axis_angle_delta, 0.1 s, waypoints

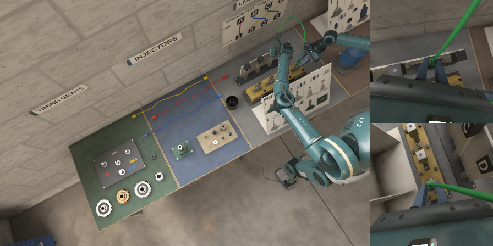R 577 -93 144, 7 51 -86, 99 -15 0, 22. L 701 6 189, 51 -23 -83, -41 -91 0, 18. Base. Camera 126 690 1535, 31 -1 -95, -45 -88 -14

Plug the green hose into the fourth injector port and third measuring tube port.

right position: -0.1 -0.1 -0.2; rotation: -0.74 0.65 0.17 0.2; gripper: 3.6
left position: -0.1 0.0 -0.1; rotation: 0.38 -0.89 0.23 0.3; gripper: 3.6
base: 0.0 0.1 0.0
